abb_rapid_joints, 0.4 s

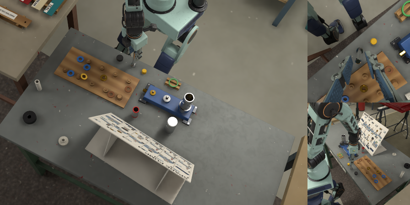R joints 51 24 73 141 -30 42 57, 280 79 116, -11 1 -99, 18 98 -1, 34. Torso joints 353. Base. Camera 978 559 1495, -38 -18 -91, -64 75 12
MoveAbsJ [50.8,23.6,73.0,141.4,-30.5,41.8,57.1], vmax, fine, tool0;
g_MoveTo 34.4;
Set_torso [353.4];
Set_base [0.0,0.0,0.0];

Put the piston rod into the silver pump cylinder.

MoveAbsJ [50.9,23.4,73.0,141.5,-30.3,41.6,57.4], vmax, fine, tool0;
g_MoveTo 7.4;
